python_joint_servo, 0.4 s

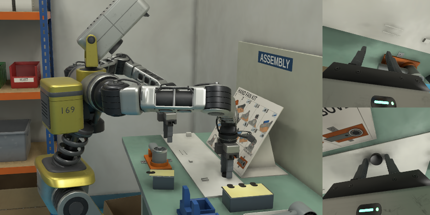R joints 94 39 -117 90 -86 65 -116, 481 -206 24, 0 0 -100, -26 -97 -1, 48. L joints 97 38 -111 106 -89 72 -126, 420 146 67, 0 0 -100, -23 -97 0, 56. Torso joints 368. Base. Camera -391 -1391 604, 44 87 -23, 89 -45 1
right.servo_j([1.642, 0.672, -2.041, 1.563, -1.505, 1.141, -2.019])
right.gripper.move(0.048)
left.servo_j([1.693, 0.665, -1.945, 1.857, -1.562, 1.256, -2.201])
left.gripper.move(0.056)
torso.move(0.368)
base.move(0.000, 0.000, 0.000)

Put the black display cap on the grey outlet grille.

right.servo_j([1.642, 0.673, -2.041, 1.564, -1.506, 1.141, -2.018])
right.gripper.move(0.026)
